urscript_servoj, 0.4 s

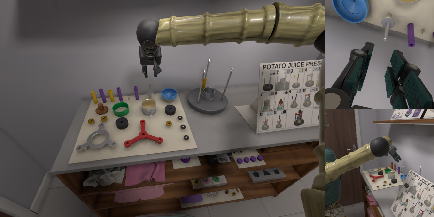R joints 119 29 76 109 -100 -73 78, 769 21 205, 57 5 -82, -8 100 0, 30. Torso joints 509. Base. Head -3 41. Camera 134 -4 526, 75 -4 -66, -5 -100 0
servoj([2.0813, 0.5093, 1.3263, 1.9070, -1.7393, -1.2793, 1.3628])
rq_move(186)
set_torso([0.509])
set_base([0.000, 0.000, 0.0000])
set_head([-0.0491, 0.7191])

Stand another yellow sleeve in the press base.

servoj([2.0434, 0.3387, 1.3273, 1.8464, -1.7723, -1.2796, 1.4822])
set_base([0.000, 0.000, 0.0002])
